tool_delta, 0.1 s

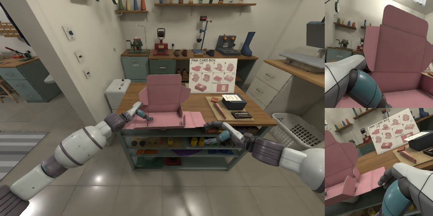R 257 510 381, -77 59 24, 30 0 95, 89, tips 21 3 153, 30 113 155, 6 113 155. L -84 508 564, 72 62 31, 4 41 -91, 83, tips 31 -8 150, 30 -111 154, 6 -112 154. Base. Head 0 40. Camera 1362, 0 64 77, 100 0 0

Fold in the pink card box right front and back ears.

R471485512496504503501t500499500i500500500m500500500 L492505510501498503514t486514497i500500500m500500500 B500500500
